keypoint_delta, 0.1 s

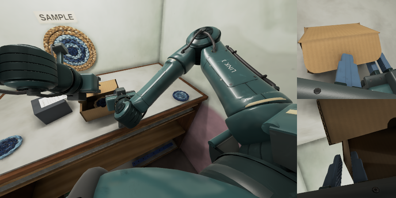R -136 285 369, -38 29 88, -92 -6 -38, 18. L -202 224 305, -3 71 70, 100 -1 5, 0. Base. Camera 394, 0 66 75, 100 0 0

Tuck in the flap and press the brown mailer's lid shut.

R507488485504518494504518495 L500500500 B500500500
